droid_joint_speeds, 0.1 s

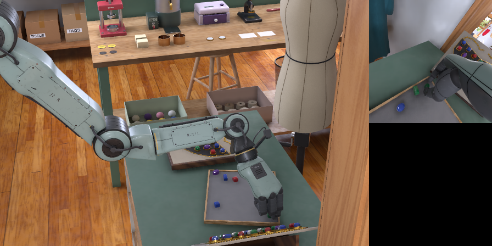R joints 11 31 63 -36 -80 82, 704 -232 32, 12 -1 -99, 4 -100 1, 9, tips 20 36 148, 21 76 150, 8 53 89, -13 49 79. Torso joints 766. Camera 53 -1232 993, 32 81 -49, 92 -39 -3

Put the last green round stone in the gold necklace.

[0.01, 0.02, -0.09, -0.01, 0.06, 0.03, 0.92, 0.000, 0.000, 0.000, 0.000, 0.000, 0.000, 0.000, 0.000, 0.000, 0.000, 0.000, 0.000, 0.000]
